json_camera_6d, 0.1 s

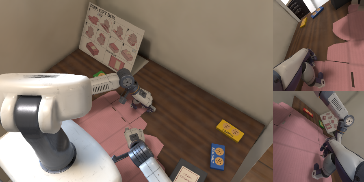R -19 230 1165, 5 45 89, -30 -84 45, 31, tips 16 15 107, 16 78 108, 6 44 74, -10 40 66, -21 39 60. L 26 96 1328, -11 59 80, -96 -26 6, 30, tips 16 -16 107, 16 -77 107, 6 -44 74, -10 -40 66, -21 -39 60. Base. Camera 1866, -1 -61 -79
{"right": {"position": [-0.019, 0.230, 1.165], "rotation": [-0.952, 0.290, -0.094, -0.301, -0.843, 0.446], "gripper": 0.031, "thumb": [0.016, 0.015, 0.107], "index": [0.016, 0.078, 0.108], "middle": [0.006, 0.044, 0.074], "ring": [-0.010, 0.040, 0.066], "little": [-0.021, 0.039, 0.060]}, "left": {"position": [0.026, 0.096, 1.328], "rotation": [-0.244, 0.768, -0.592, -0.964, -0.260, 0.061], "gripper": 0.030, "thumb": [0.016, -0.016, 0.107], "index": [0.016, -0.077, 0.107], "middle": [0.006, -0.044, 0.074], "ring": [-0.010, -0.040, 0.066], "little": [-0.021, -0.039, 0.060]}, "base": [0.000, 0.000, 0.000]}

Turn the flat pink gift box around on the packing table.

{"right": {"position": [-0.062, 0.198, 1.190], "rotation": [-0.910, 0.360, -0.205, -0.413, -0.811, 0.414], "gripper": 0.031, "thumb": [0.017, 0.015, 0.107], "index": [0.015, 0.079, 0.107], "middle": [0.006, 0.043, 0.074], "ring": [-0.010, 0.040, 0.065], "little": [-0.022, 0.039, 0.060]}, "left": {"position": [0.026, 0.097, 1.328], "rotation": [-0.245, 0.767, -0.593, -0.964, -0.260, 0.061], "gripper": 0.031, "thumb": [0.016, -0.015, 0.107], "index": [0.016, -0.078, 0.107], "middle": [0.006, -0.043, 0.075], "ring": [-0.010, -0.040, 0.067], "little": [-0.021, -0.039, 0.060]}, "base": [0.000, 0.000, 0.000]}
